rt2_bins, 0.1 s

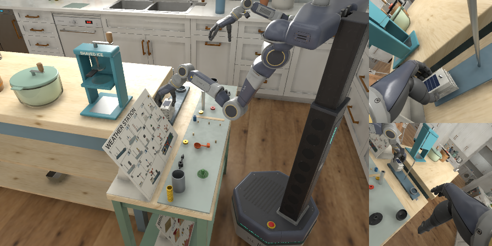R 584 -116 1118, 10 14 -98, 57 80 17, 96, tips 15 -12 123, 21 106 124, 4 106 125, -13 107 122, -28 104 102. L 573 350 900, -2 4 -100, -87 -49 0, 53, tips 15 -12 124, 21 -80 125, 4 -80 124, -13 -78 121, -28 -77 109. Base. Camera -356 1167 1705, 56 -57 -61, -73 -69 -2

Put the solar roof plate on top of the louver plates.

0 128 128 128 128 128 128 0 128 128 128 128 128 128 128 128 128 128 128 128 128 128 128 128 128 128 128 128 128 153 128 132 129 129 126 128 128 127 128 128 128 128 128 128 128 128 128 128
